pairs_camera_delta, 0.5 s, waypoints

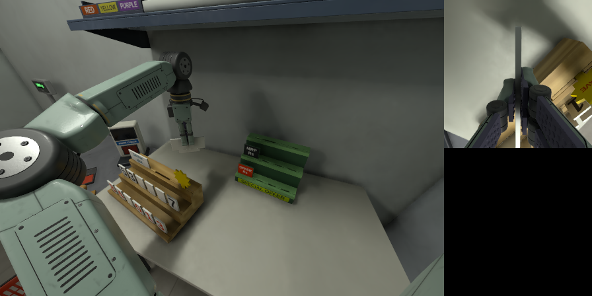R -128 -29 556, 1 83 56, 16 55 -82, 4. Base. Camera 1353, 0 -83 -56

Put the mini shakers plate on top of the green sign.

position x=+82 y=-21 z=+10 rotation rx=+0.5 ry=-36.7 rz=-25.1 grip=-4 | base forward=+0 left=+0 turn_left=+0.0
